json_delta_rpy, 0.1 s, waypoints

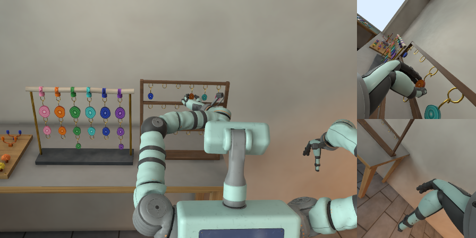R 386 -359 1024, 0 0 -100, 100 0 0, 81, tips 13 -10 103, 18 89 104, 3 90 105. L 714 60 1128, 100 -1 0, -1 -100 0, 19, tips 12 -21 105, 17 -53 106, 3 -53 106. Base. Camera -585 250 1707, 88 -10 -47, -8 -100 6

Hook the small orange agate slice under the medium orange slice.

{"right": {"position": {"x": 0.0, "y": 0.5, "z": 0.0}, "rotation": {"roll": -0.1, "pitch": -0.1, "yaw": 0.0}}, "left": {"position": {"x": -2.0, "y": 0.2, "z": 6.0}, "rotation": {"roll": 0.0, "pitch": -0.2, "yaw": -0.1}, "grip": 0.03, "thumb": {"thumb_x": 1.0, "thumb_y": -14.0, "thumb_z": -4.0}, "index": {"index_x": 0.0, "index_y": 8.0, "index_z": -3.0}, "middle": {"middle_x": 0.0, "middle_y": 1.0, "middle_z": -2.0}}, "base": {"forward": -0.3, "left": -0.5, "turn_left": 0.0}}
